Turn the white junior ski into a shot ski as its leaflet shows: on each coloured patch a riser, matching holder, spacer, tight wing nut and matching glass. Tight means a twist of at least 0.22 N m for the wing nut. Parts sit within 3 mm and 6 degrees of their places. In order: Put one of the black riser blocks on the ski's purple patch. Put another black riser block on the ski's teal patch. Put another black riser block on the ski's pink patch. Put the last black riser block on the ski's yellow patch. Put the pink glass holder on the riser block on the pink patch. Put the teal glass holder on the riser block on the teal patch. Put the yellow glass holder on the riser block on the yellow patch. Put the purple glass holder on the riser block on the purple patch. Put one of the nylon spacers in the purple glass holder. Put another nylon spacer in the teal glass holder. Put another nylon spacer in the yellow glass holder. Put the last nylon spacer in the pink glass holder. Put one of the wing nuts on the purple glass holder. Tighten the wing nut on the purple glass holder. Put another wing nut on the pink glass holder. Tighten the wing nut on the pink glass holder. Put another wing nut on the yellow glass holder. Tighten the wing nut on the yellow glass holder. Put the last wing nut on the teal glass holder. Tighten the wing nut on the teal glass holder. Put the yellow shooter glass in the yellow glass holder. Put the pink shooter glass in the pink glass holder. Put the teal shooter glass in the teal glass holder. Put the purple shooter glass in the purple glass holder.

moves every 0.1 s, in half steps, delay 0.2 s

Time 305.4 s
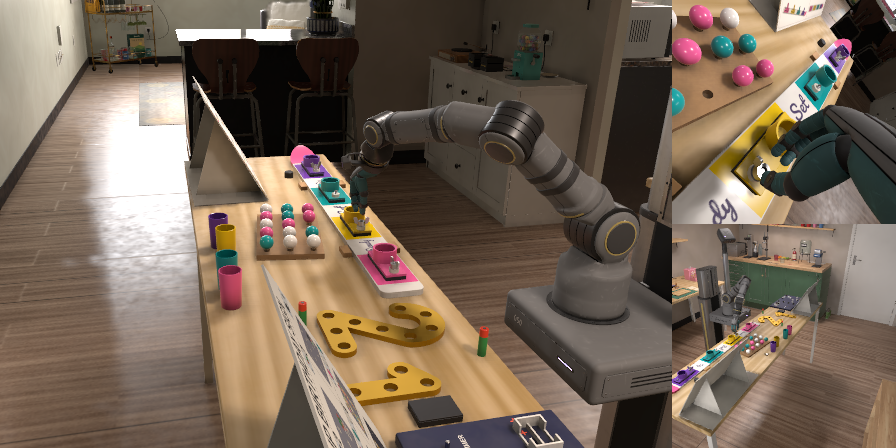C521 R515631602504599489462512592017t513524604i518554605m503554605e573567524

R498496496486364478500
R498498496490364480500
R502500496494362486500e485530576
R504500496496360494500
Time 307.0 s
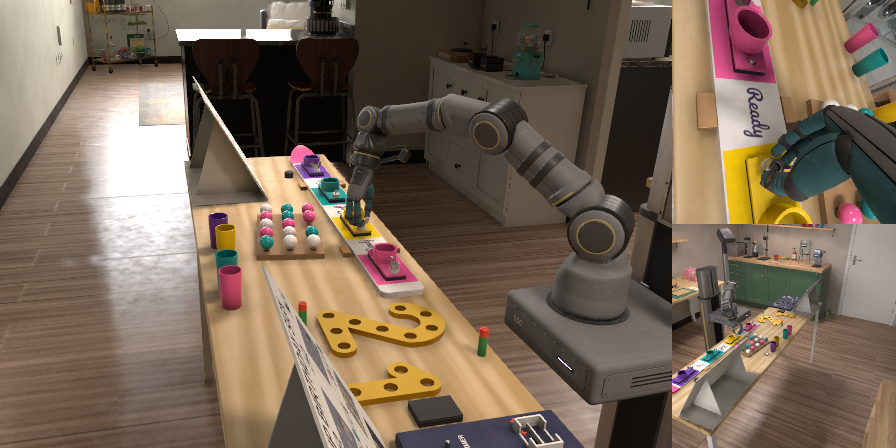C521 R517636602517597519436526428018t513524604i518554605m503555605e577573559

R494498504500640504500m500499500e511460436
R496498506500640506500
R498498506504638514500
R500496506510638522500
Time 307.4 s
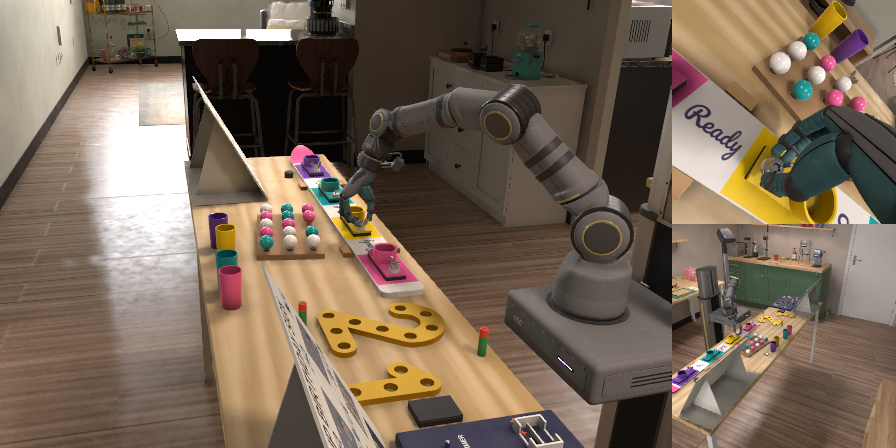C521 R516636601526597501404526495018t512523604i518554605m504555605e579565550

R502496504514636524500
R502498504514636518500e466524390
R500498506510638510500m499498499
R498496506506640504500m499497499
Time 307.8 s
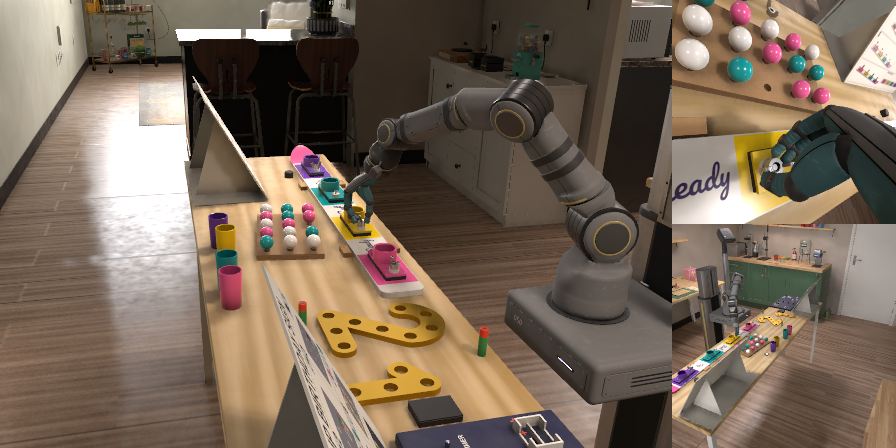C521 R516636602512599490426515566018t513524604i518554605m504556606e580561537

R498494506502642502500
R500496506498642500500
R502500506490640502500
R506502506480638506500
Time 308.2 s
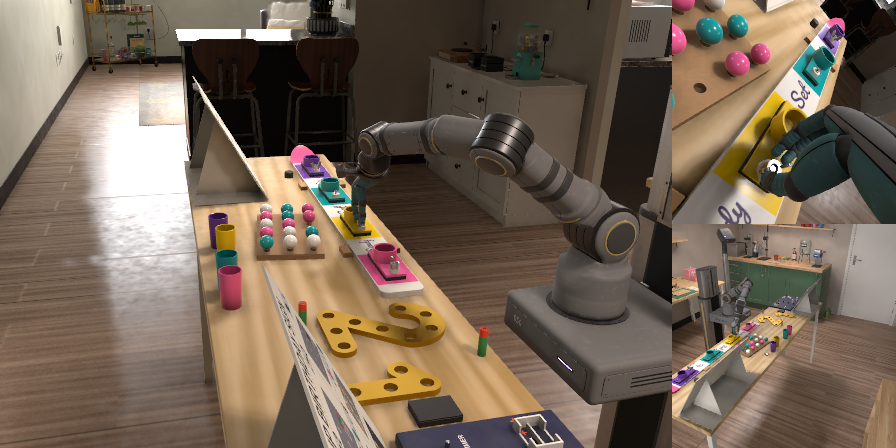C521 R515636603500599488493512599018t513524604i518554605m503555606e569572522

R508504506478614510500
R506502504482574508500
Rm501498499
hold
